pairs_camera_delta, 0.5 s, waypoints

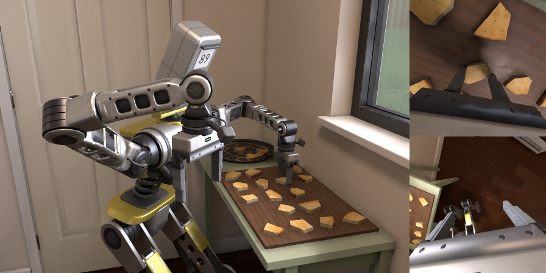R -11 103 769, 2 95 31, -61 25 -75, 110. L 322 167 1473, 2 95 31, 33 28 -90, 51. Base. Camera 650, -2 -95 -31

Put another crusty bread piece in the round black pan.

R: position x=+0 y=+0 z=+0 | L: position x=-8 y=-37 z=+26 rotation rx=+0.1 ry=+8.7 rz=+2.7 grip=-2 | base forward=+0 left=+0 turn_left=+0.0
